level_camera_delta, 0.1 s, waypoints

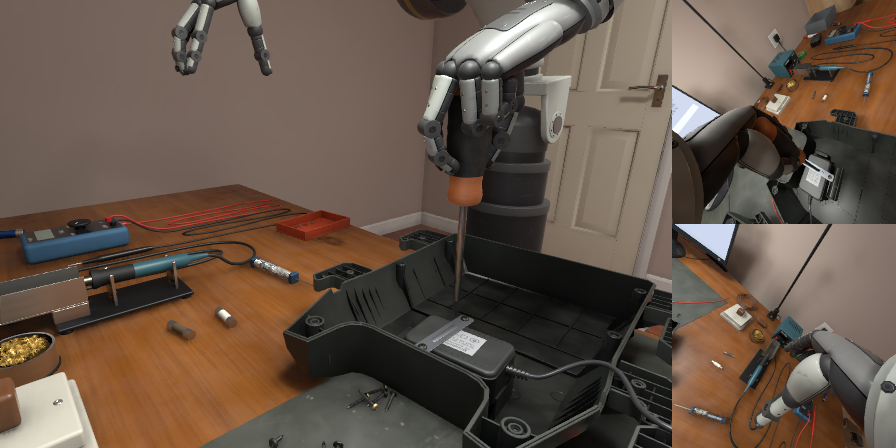R -127 -25 537, 0 100 0, -77 0 -63, 81, tips 13 -10 103, 18 89 104, 3 90 105, -11 90 102, -24 88 86. L 107 51 337, 0 100 9, 98 -2 21, 22, tips 15 -24 104, 20 -58 106, 5 -59 105, -9 -36 47, -18 -35 43. Camera 254, 0 30 95, 100 -1 0

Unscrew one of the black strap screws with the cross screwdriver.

R500500500 L502501500500537499486t502480493i499511496m500509497r500500500l501501500
